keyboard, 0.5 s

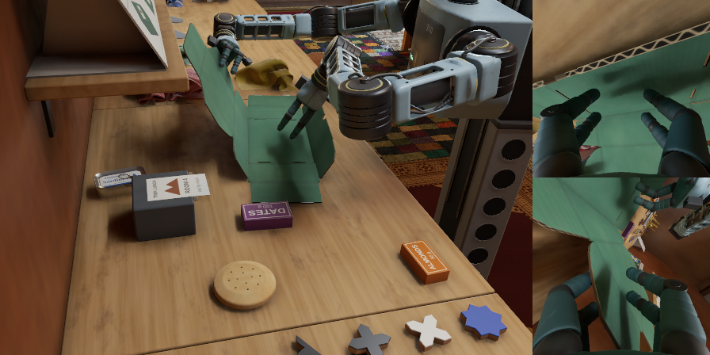R -97 457 1242, 6 25 -97, 58 -79 -17, 27, tips 19 -29 131, 19 14 127, -19 14 127, -19 -15 127. L 81 548 1129, -46 87 16, -32 0 -95, 56, tips 19 37 131, 19 -36 131, -19 -37 131, -19 37 131. Base. Camera 1396, 2 53 85, 100 -3 0

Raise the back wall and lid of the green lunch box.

R> a21 f19 s1 k1 e1 l5 z42 thumb 0 0 -1 L> d22 r41 s16 k11 e20 l12 z4 thumb 0 2 0 index 0 -2 0
